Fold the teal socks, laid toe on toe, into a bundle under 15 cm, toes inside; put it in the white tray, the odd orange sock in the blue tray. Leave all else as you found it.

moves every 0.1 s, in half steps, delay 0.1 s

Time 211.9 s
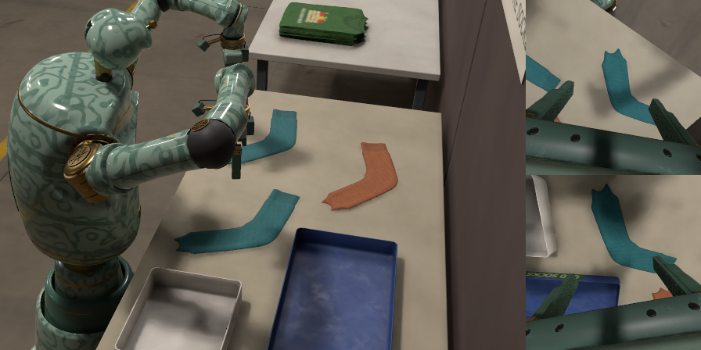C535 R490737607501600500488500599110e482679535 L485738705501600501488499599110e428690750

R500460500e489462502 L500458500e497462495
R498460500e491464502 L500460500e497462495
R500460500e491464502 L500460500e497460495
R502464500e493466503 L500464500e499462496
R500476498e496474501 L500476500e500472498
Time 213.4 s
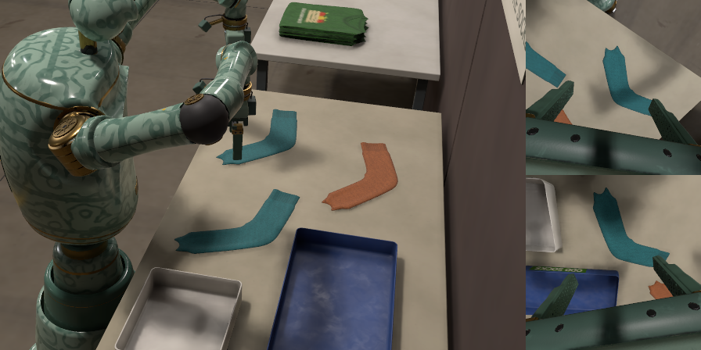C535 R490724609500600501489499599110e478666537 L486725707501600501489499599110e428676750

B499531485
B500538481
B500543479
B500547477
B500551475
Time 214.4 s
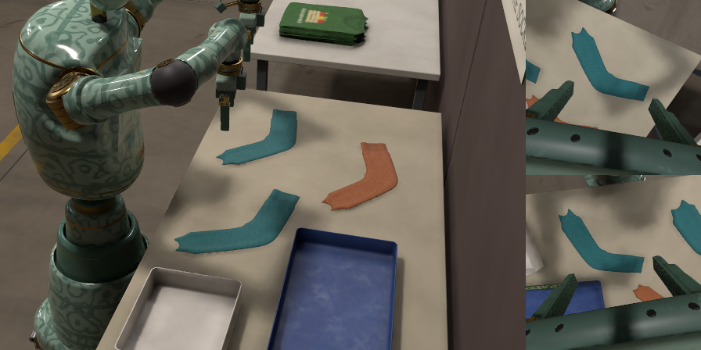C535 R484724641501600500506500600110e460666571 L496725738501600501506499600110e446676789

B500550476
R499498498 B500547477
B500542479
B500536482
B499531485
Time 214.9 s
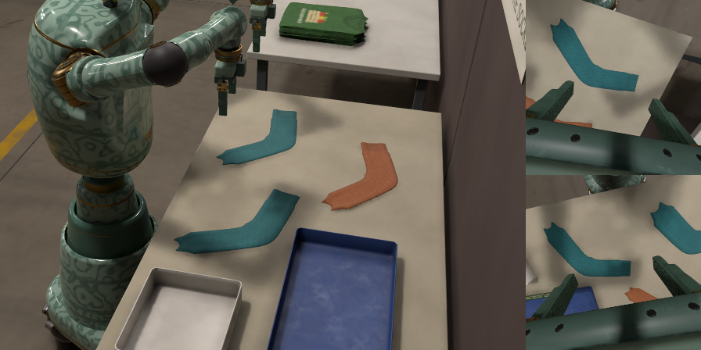C535 R483724658501600500515500599110e453666590 L504725754501600500514499599110e459676809

B499524488
B500516492
B500509496
hold
hold
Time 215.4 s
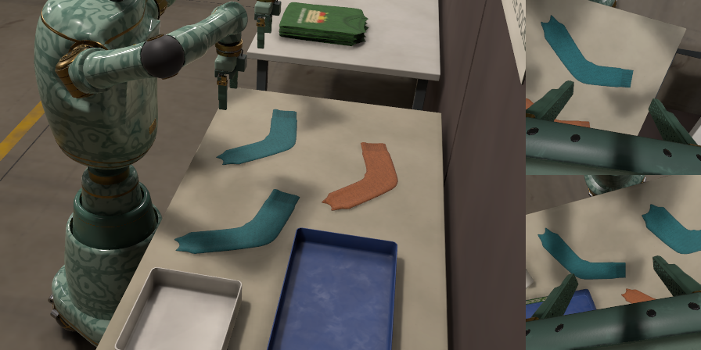C535 R484724665500600500518500598110e451666599 L508725760501600500517499598110e465676818

hold
hold
hold
R500538525501486494486 L512536509499498496486
R501576549503472488472 L523574516498496491472
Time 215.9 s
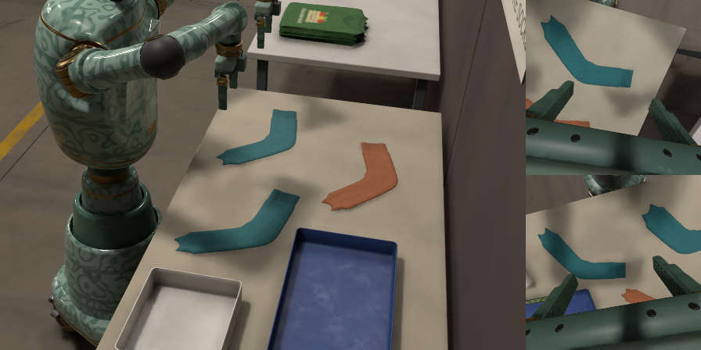C535 R484725665501600500517499599110e451666599 L508726760502600500517499599110e465676818

R502590562502468484500 L530590521498494489500
R501590564504468484486 L529588523499494487486
R498590561504468484500 L528586521497494487500
R496588561504468484486 L528586519497496487486
R499590564504466484500 L530588521497496487500
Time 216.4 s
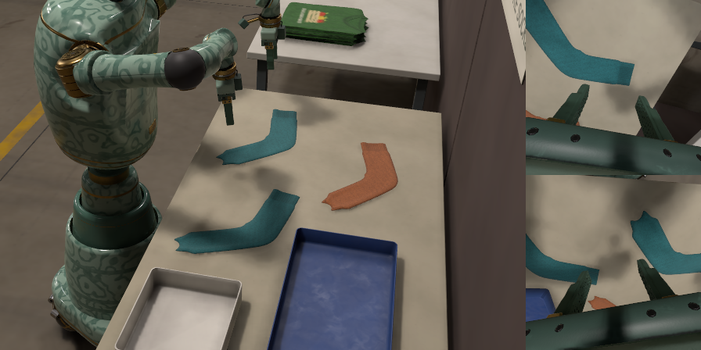C535 R484749681514599504487498599055e461677608 L516750765511599499512499599055e465688822

R500590562504468484486 L529588523497494487486
R500590562506468483500 L530588521499494487500
R500588562506466483486 L528586521499494487486
R498588561504466484500 L528586521497494487500e505526497
R498582559504470484500 L526582521497496487500e505526495
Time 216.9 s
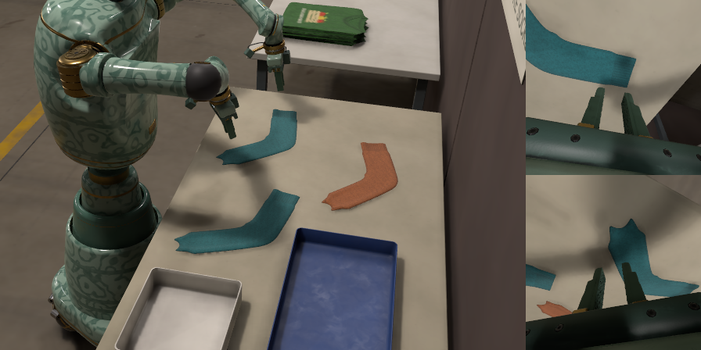C535 R485774698525596513458499591026e470692622 L523774771521598499507499600026e465698823

R498550536502482490500 L518550512498498491500
R497518514501492496500
hold
L498498500
R500506500 L500506502
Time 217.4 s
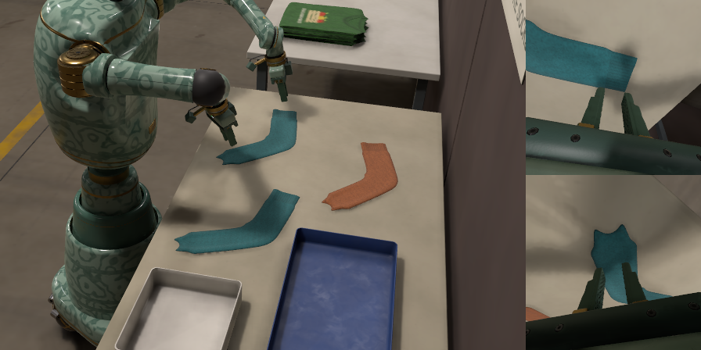C535 R485783704529594517448500585026e472699630 L526783773526597498506500600026e466702822

R500540502 L501540502
R499572504 L504572501
R501566502 L504568501
R500542500 L500544500
R498526500 L498526500
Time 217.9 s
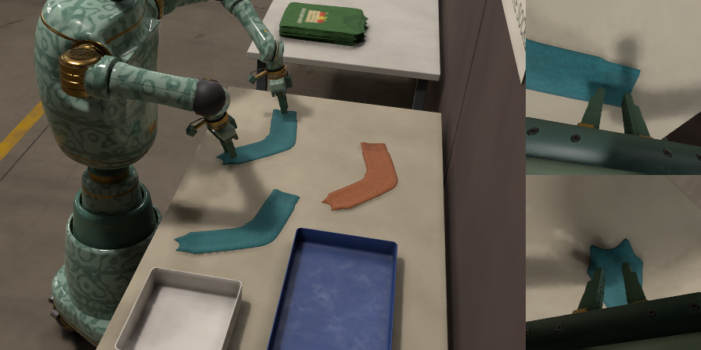C535 R485796705529594517448500585026e472708632 L527796774525597498506500600026e468706819

R498520501502502499491 L498518500500500500491
R500512500 L499512498
R502512500500500502490 L499504496500500500491
R504512501498500501491 L499504494
R506512501498500500492 L500504492500500500495
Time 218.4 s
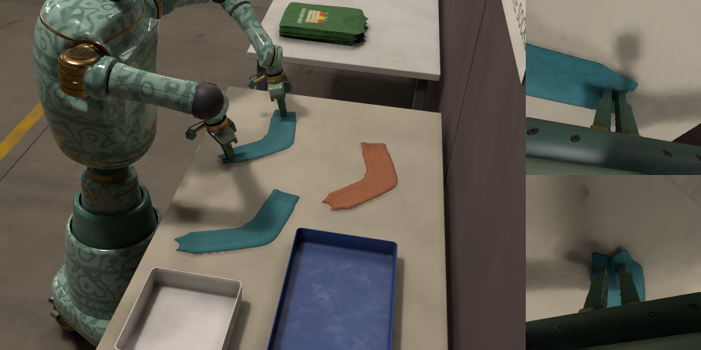C535 R485798706529594518448499586007e471710632 L527799773526597499506500600007e469708818

R506514499498500500495 L500504492
R508512500 L499504494
L501502496
R504510499
L500500498
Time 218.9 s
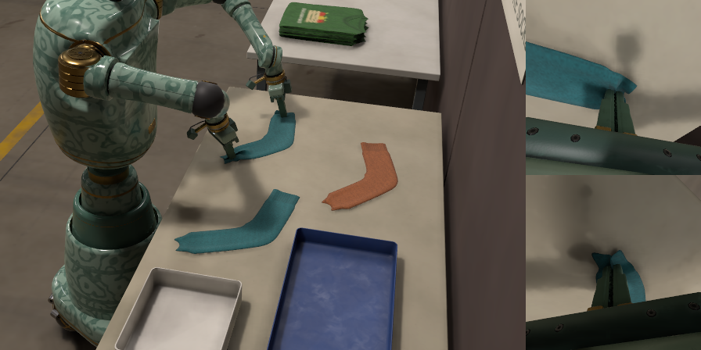C535 R486798706529594518448500585002e471710633 L527799772526597499506500600001e470708818

hold
hold
R504474482500506500500 L512468476500506500500
R504440466500512500500e499460461 L521434454500512500500
R503420460500514500500 L524420444500514500500e523464481
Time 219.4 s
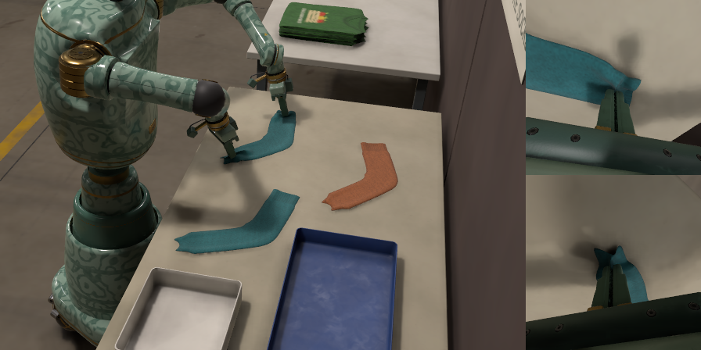C535 R486794704530594517451500587002e471708632 L529794768526597498509500600001e471708817

R500420457500514500500 L524424444500514500500e529464472
R501430453500514502500 L529432437500514500500
R502442447500516502500 L534444428500514500500
R504456441500516500500 L535458420500514500500
R502466441500514500500 L538468417500514500500
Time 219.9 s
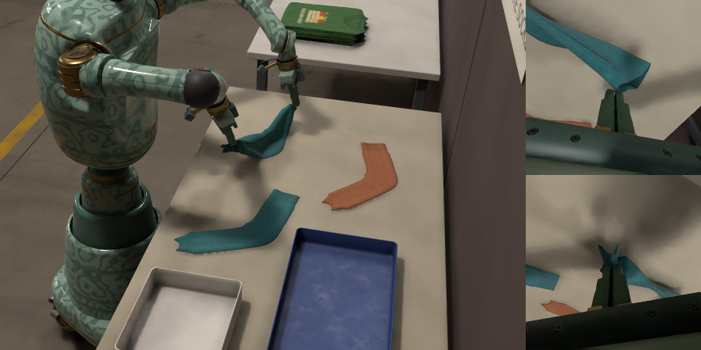C535 R487776691532594513463500593002e469695619 L536777751525597494522500598001e479700809

R500472440500514502500 L539474415500514500500
R502474439500516500500 L539476413500514500500
R503474437500516500500 L539476413500514498500
R501476443498514500500 L535478420500514498500
R498486465 L520486451
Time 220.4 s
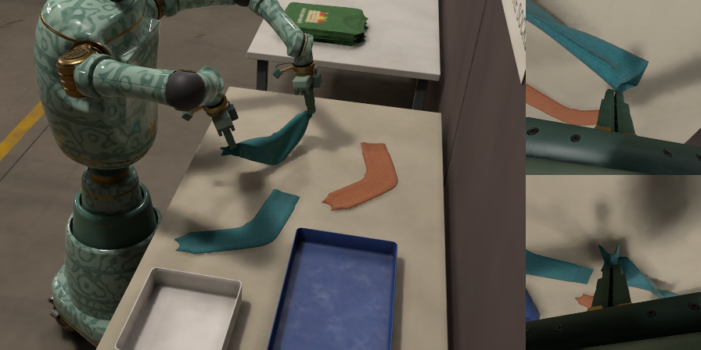C535 R488768674533594509475500597002e462688604 L547770727524597491535500594001e490698789

L506494485
hold
hold
hold
hold
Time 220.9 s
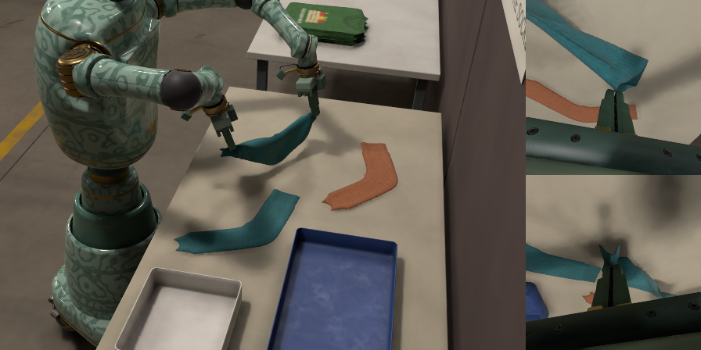C535 R487767671534594507477501597002e460686601 L549769723524597491537500593001e492698783

R500498500
hold
hold
hold
hold
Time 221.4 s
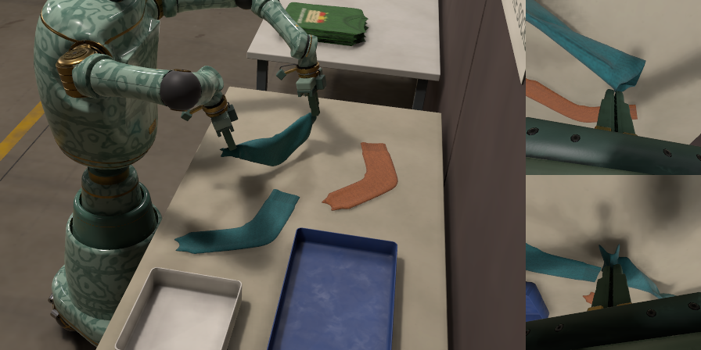C535 R488767671534594507477500597002e460686601 L549769723524597491536500593001e492698783

B500498500
B501492500
B502482500
B503472500
R497500493502502500500 B504463500
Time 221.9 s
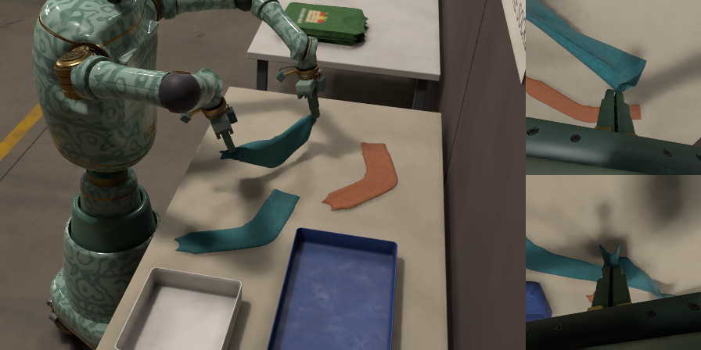C535 R487767666534594507477501597002e459686597 L549769718524597490536500593001e491698779

B504455500
R498500500 B505447500
B506441500
B506438500
B506436500
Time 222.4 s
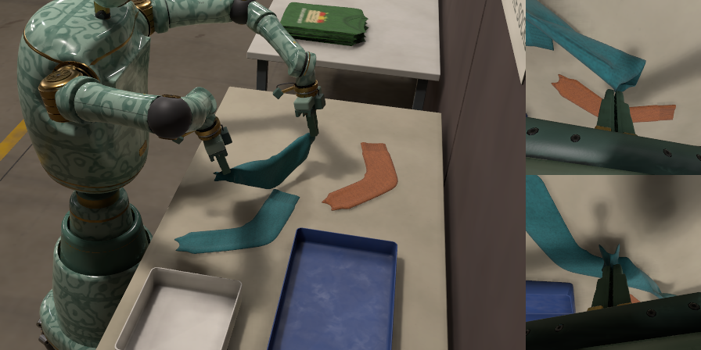C535 R485767638533594508478500598002e457686571 L546769690524597491536500593001e489698753

R500498502 B507434500
B507436500
B506439500
B505444500
B505449500
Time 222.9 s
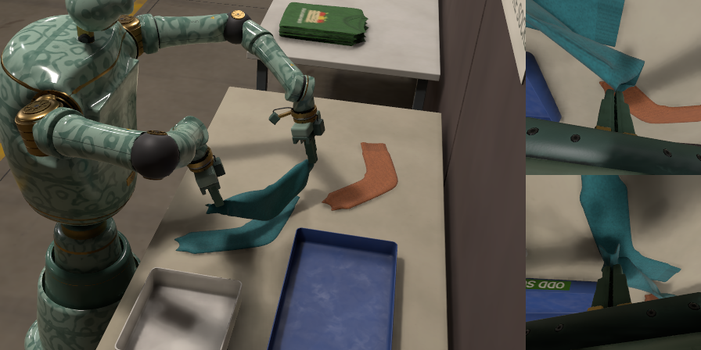C535 R482767603533594508478500598002e454687536 L543769655524597491537500593001e486698719

B505456500
B504465500
B502475500
B501485500
hold
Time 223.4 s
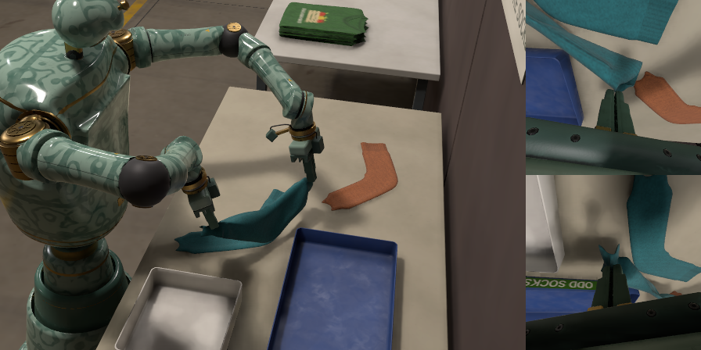C535 R480767584533594508478500598002e452687515 L542769636524597491536500593001e484698697

hold
hold
hold
hold
hold
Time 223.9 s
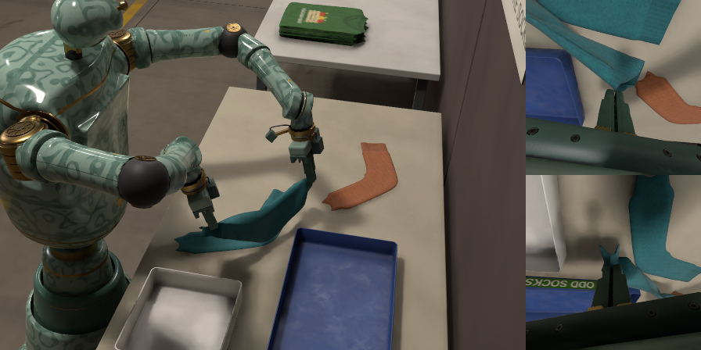C535 R480767583533594508478500598002e452686513 L542769635524597491536500593001e484698695

hold
hold
hold
hold
R494538509 L494538509
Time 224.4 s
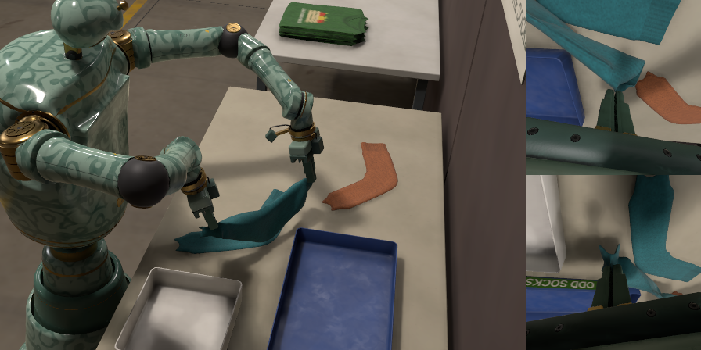C535 R480767583533594508478500598002e452686513 L542769635524597491536500593001e484698696

R485574519500498500500 L487574520
R474576533 L475578535
R463560545 L464560547
R455548551 L455546553
R453542553 L452542554
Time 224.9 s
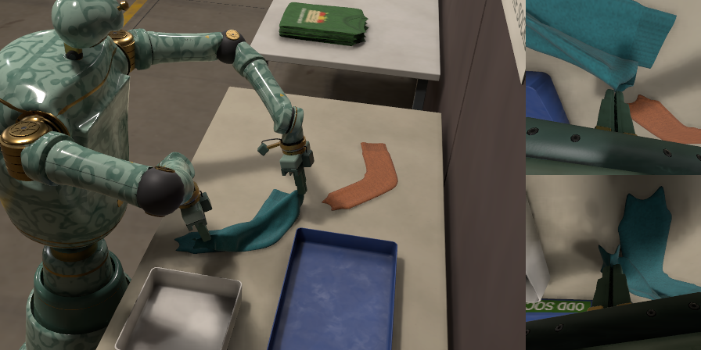C535 R474783592533594508477500597002e458697521 L536785644524597491537500593001e482706702

R455540553500500500500 L455542553
R458542548 L460542548
R469542534 L469540534
R481536520500500500518 L481536520500500500517
R490522508 L493524511
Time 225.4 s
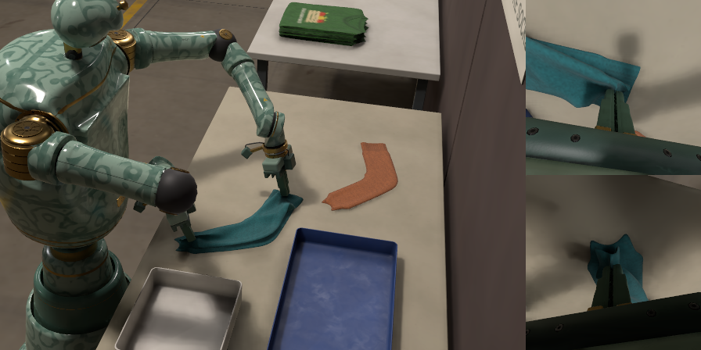C535 R464795604533594507478500597002e463709537 L525796656524597491537500593001e475710714

R494510501500500500534 L500510508500500500522
R494502499 L503502507
R494496499 L501498506
R496474499 L501476506e498480508
R499450496502502500500 L498452500500502500500
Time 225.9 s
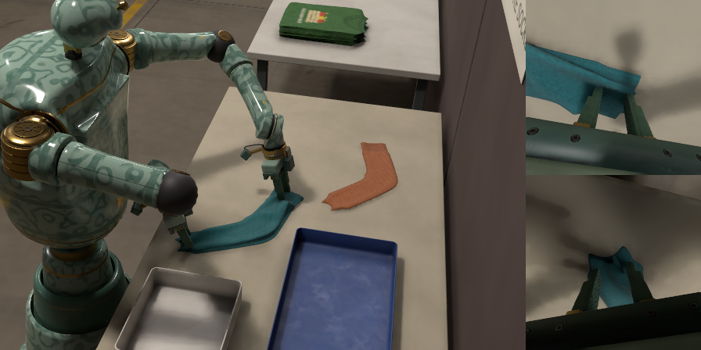C535 R462796604533594507478500597036e463711539 L525798658524597491537500593032e474712715

R507436471506512501500 L473438475500512500500
R516430442508524502500 L446438450501522502505
R519432427510532502500 L435454435503530503500
R518438424512534503500e456468399 L434474433503536503504
R512452431511532505500 L430492432503538503500
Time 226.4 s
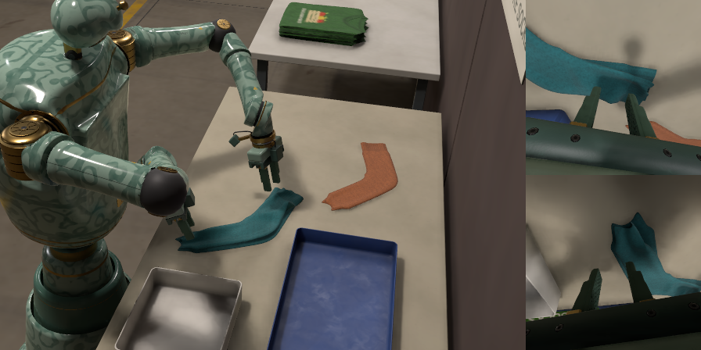C535 R466779591534594508496493600036e459700524 L515784647521597488553499585041e475704716

R505468437511532505500 L428502432503538503504
R500478440512534503500 L426506431501538502500
R499482442512534503500 L426506431501538502504
R497486442512534503500 L426506431503538503500e525502444
R496490439512534503500 L426508431503538505503e525502438
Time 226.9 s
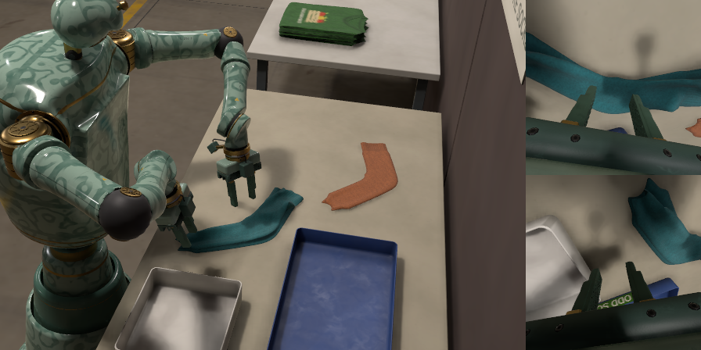C535 R467771574533594509526482595036e445697502 L495785628514598484579498561049e480705706

R494490439512534503500 L426506431501538504500
R493488441512534503500 L426506431501538502504
R495488441510534502500 L427506433501538502500
R496490439510532502500 L432506439501536502500
R496490439512534503500 L458502461501522502500
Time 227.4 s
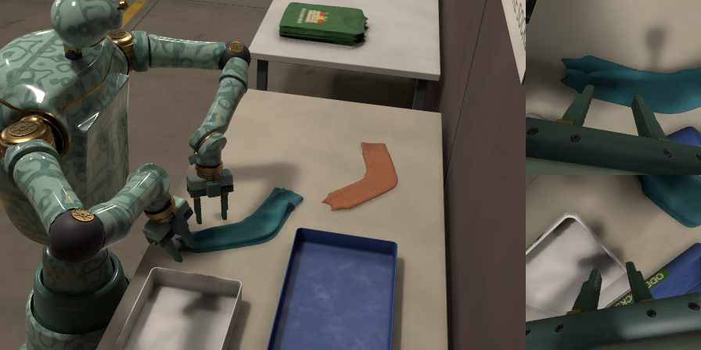C535 R466768557533594508555473579036e427698487 L475787610505598483596500529056e486707687

R495488441512534503500 L485500486
R495488441511532505500
R496490446509530504500
R498494465506520501500
hold
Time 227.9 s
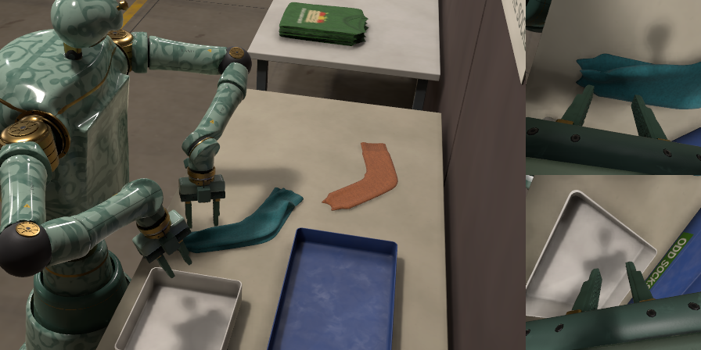C535 R464766541533594509576468556036e406699479 L472787606504599483597500523056e486708681

hold
hold
L504530507500498500500
L509558512500496500500
L508554510
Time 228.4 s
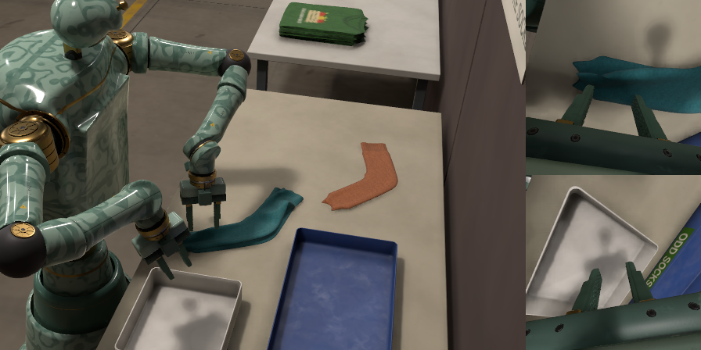C535 R464766541533594508577468555036e405699478 L473792607503599483597501524056e486710682

L503538503
L498526500
L500520500499500498490
L503516503500498500490
L509514504500498502490
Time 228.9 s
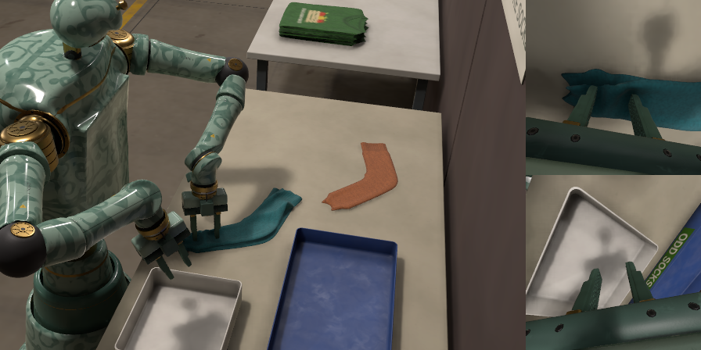C535 R464765541533594508577468555036e405699478 L474799608505598483597500525047e485717682

L513514505500500500490
L513514505502500500490
L515514506502500500490
L515514506500500500490
L517514508500500500490
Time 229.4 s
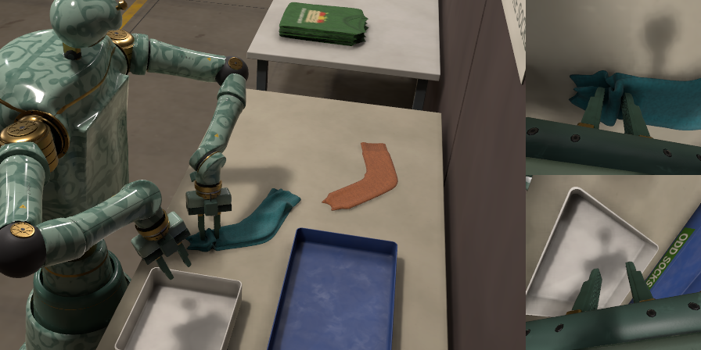C535 R464766541533594508577468555036e405699478 L477799608504598483597500525018e485716683

L515514508500500500491
L511514507502498499491
L507512504502498499495
hold
hold
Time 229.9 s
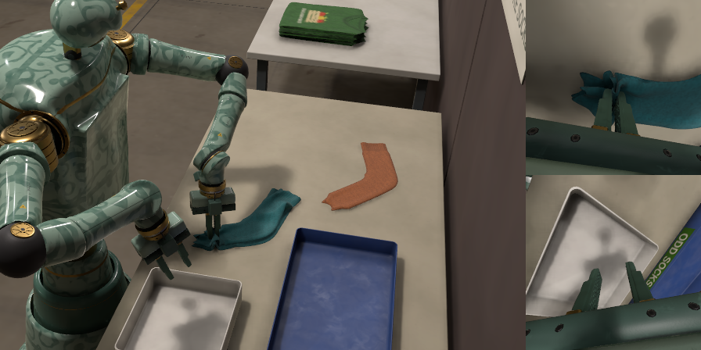C535 R464766541533594508577468555036e405699478 L479799609504598483597500525006e485716684

hold
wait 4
L511474513500484500500
L524436522502470500500
L533418526500464500500
L540420532500462500500
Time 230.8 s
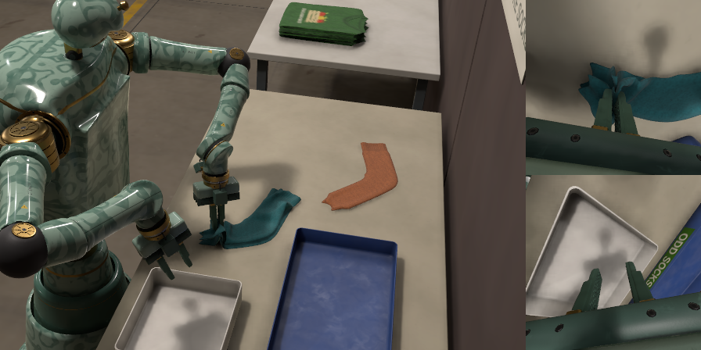C535 R465766541533594508577468555036e405699478 L482790612506598484592500539006e485711687

L551432543502462500500
L562446550502462500500
L569460555500462500500
L571474558500462500500
L569492555502464500500
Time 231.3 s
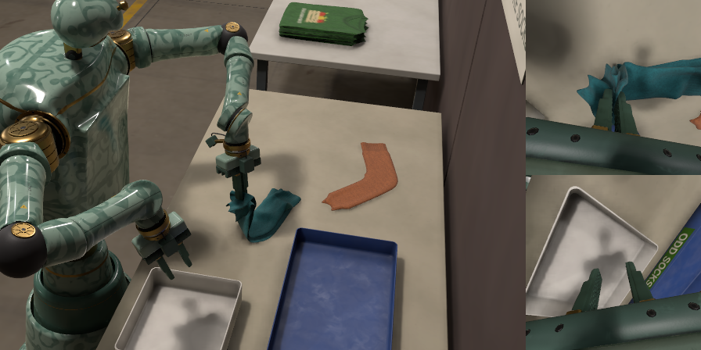C535 R464765541533594508577468555036e405699478 L498775625512598487573501568006e483699699

L568506553502464500500
L560522549500462498500
L551536543500464498500
L541548534500468498500
L530556521500474500500
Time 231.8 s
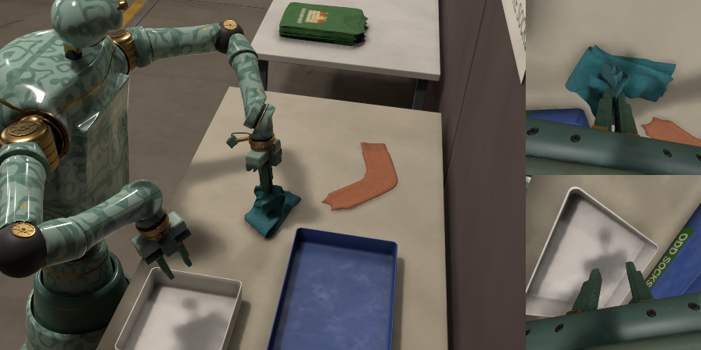C535 R464765541533594508577468555036e405699478 L514781638515599492546500589006e481700705

L516558504500482500500
L504554493500488498510
L496530489500494498500
L496504491498498500516e504496491
L496486493e503486497
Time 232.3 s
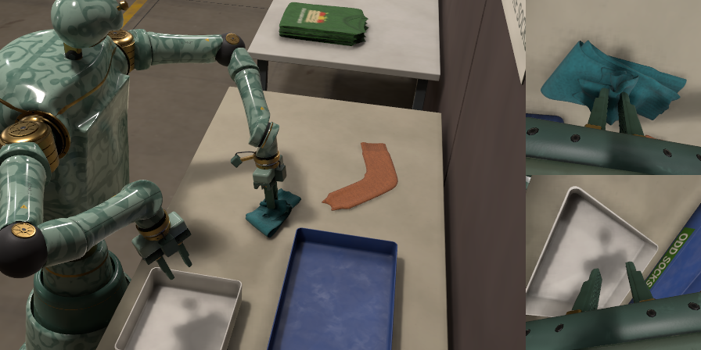C535 R464766541533594508577468555036e405699478 L517793638516599494534500594028e482708702

L497474495
L501448506
L509428525
L520450554
L529486579502500500496
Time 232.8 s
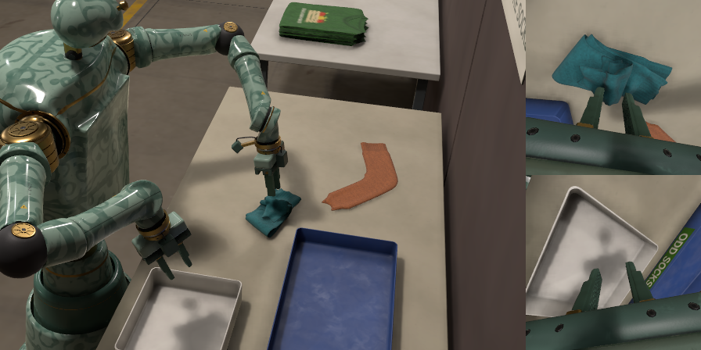C535 R464765541533594508577468555036e405699478 L518781641516598493534501594028e481701705

L534508592
L533514588500500500500
L518508556
L504502517
hold
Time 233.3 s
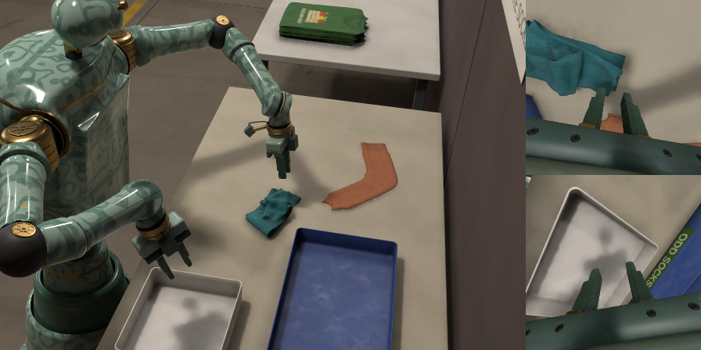C535 R464765541533594508577468555036e405699478 L525782661516599494534501594024e474702717

hold
hold
L500498502
L499520496500500500496
L497560487
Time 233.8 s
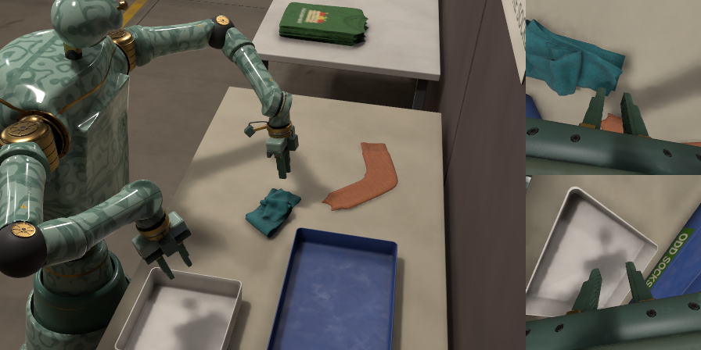C535 R464765541533594508577468555036e405699478 L525783661516599494534500594022e474702717

L497576485
L499560494
L497536495500500498513
L494516490e504502491
L495506488500500500520
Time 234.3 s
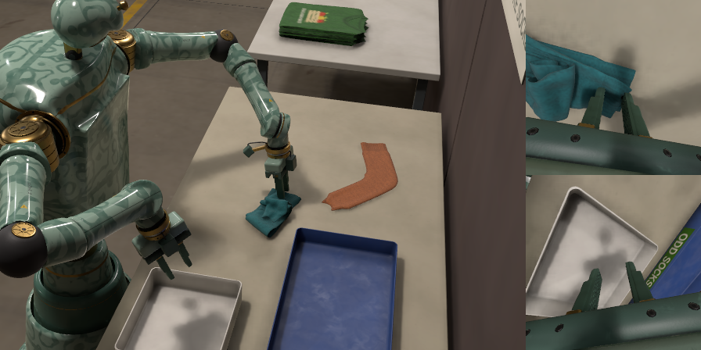C535 R464765541533594508577468555036e405699478 L524798658516599494534500594033e476710712

L495502486
L494508490
L497516495
L499518498500500500490
L497516495
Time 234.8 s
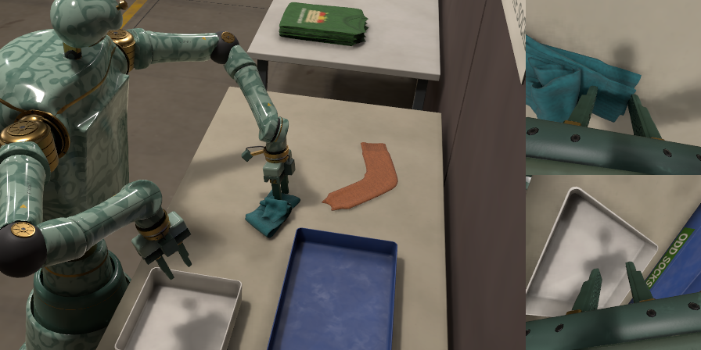C535 R464765541533594508577468555036e405699479 L524799655516599494534500594046e477710710

L496516493500500500490
L495516495498500500490
L495516495498500501490
L495516495500500502490
L495516495500500500490
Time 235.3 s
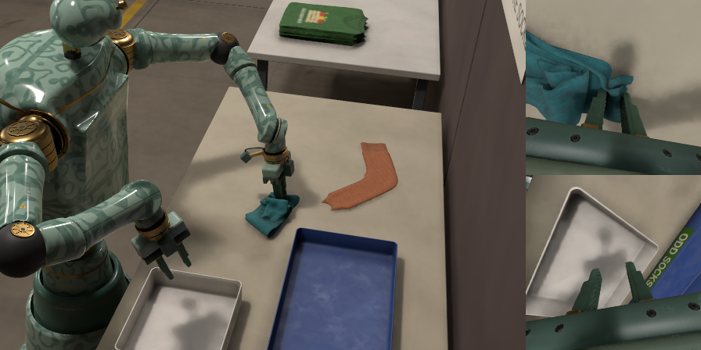C535 R464766541533594508577468555036e405699479 L523799654517598494534500594017e478711710

L495516495500500500491
L495516495500500502494
L497514497
L496512499
hold
L498512501
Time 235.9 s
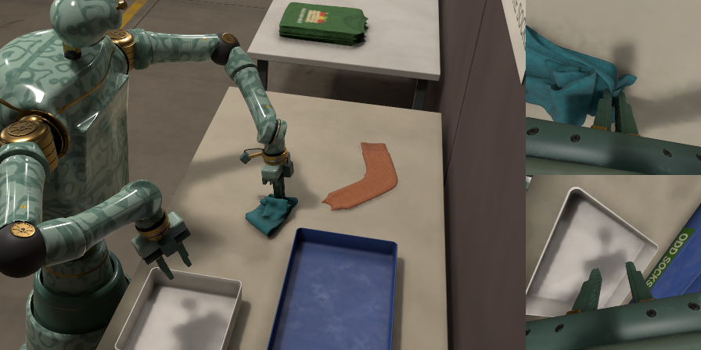C535 R464766541533594508577468555036e405699478 L523799652517598494534500594007e478711709

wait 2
L494476490495500503500
L489442475491502504500
L487426460489502504500
L479430448489502504500
L477446433488502505500
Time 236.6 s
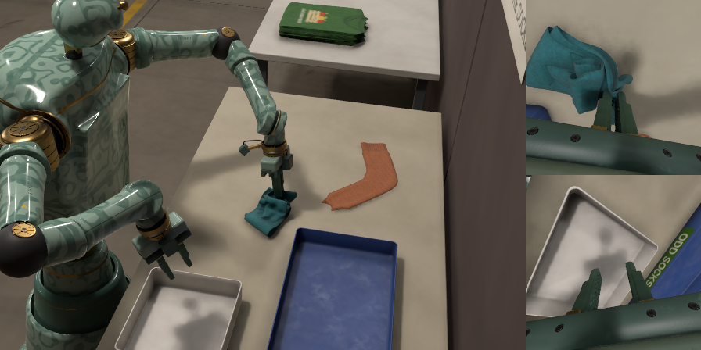C535 R465765541533594508577468555036e405699478 L521789647514598488535506594007e478706710

L473466424488504505500
L474490420486504505500e517500465
L473514424486502505500e515514462
L477534439486502505500e512528468
L485544459489502504511
